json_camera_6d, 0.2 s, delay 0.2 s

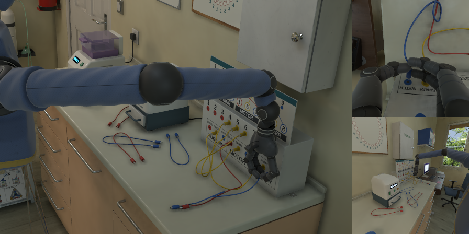R 301 212 1718, -1 88 47, -55 -40 74, 0, tips 0 -12 159, 15 4 160, -15 12 160. Base. Camera 1909, 5 -90 -44
{"arm": {"position": [0.301, 0.212, 1.718], "rotation": [-0.836, 0.251, -0.488, -0.549, -0.397, 0.736], "gripper": 0.000, "thumb": [0.000, -0.012, 0.159], "index": [0.015, 0.004, 0.160], "middle": [-0.015, 0.012, 0.160]}, "base": [0.000, 0.000, 0.000]}

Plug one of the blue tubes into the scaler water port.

{"arm": {"position": [0.311, 0.212, 1.723], "rotation": [-0.830, 0.253, -0.496, -0.557, -0.385, 0.736], "gripper": 0.000, "thumb": [0.000, 0.002, 0.149], "index": [0.015, -0.006, 0.153], "middle": [-0.015, -0.001, 0.153]}, "base": [0.000, 0.000, 0.000]}
